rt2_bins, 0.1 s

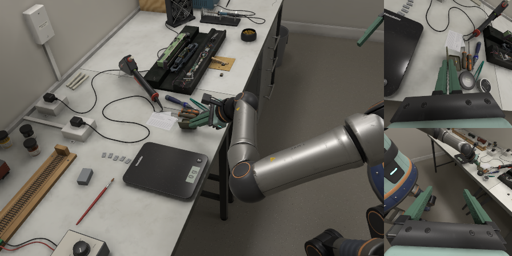R 364 -63 264, -16 84 -52, 98 18 -1, 80. L 543 438 49, 63 46 -62, 76 -50 41, 3. Camera -225 730 796, 69 -26 -68, -41 -91 -7

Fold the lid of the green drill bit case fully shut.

0 128 128 128 128 128 128 0 130 127 129 136 140 128 255
